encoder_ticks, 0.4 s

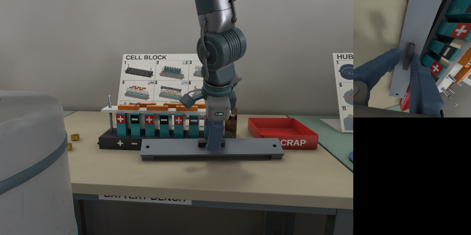R joints 65 48 116 84 22 -49, 333 -443 859, 42 -5 -90, 90 -10 43, 28. Torso joints 264. Base. Camera -311 -275 1079, 96 -11 -25, -12 -99 -1
2792,2592,3365,2999,2294,1487,28,264,0,0,2048

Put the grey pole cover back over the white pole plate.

2788,2606,3359,3025,2292,1462,28,264,0,0,2048
